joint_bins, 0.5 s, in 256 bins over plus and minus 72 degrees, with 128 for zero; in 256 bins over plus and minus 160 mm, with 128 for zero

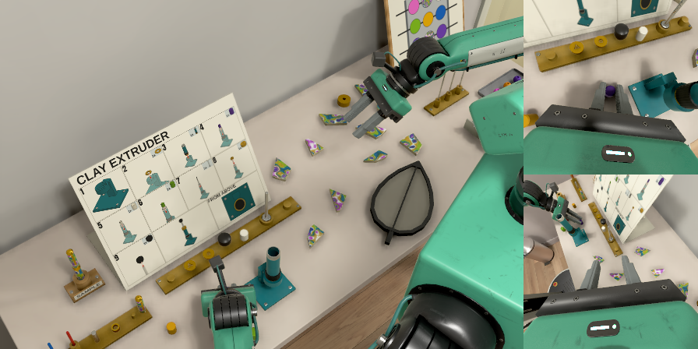R joints 62 88 -74 135 -92 37 -11, 452 -270 1054, 42 58 -70, 82 -58 1, 41. L joints 13 37 -42 112 -143 52 0, 520 117 811, 46 -49 -74, -73 -68 0, 19. Torso joints 706. Base. Camera 64 618 2044, 37 -51 -78, -81 -58 0

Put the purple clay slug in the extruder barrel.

128 128 128 128 128 128 128 96 131 130 129 134 131 135 130 39 128 128 128 128
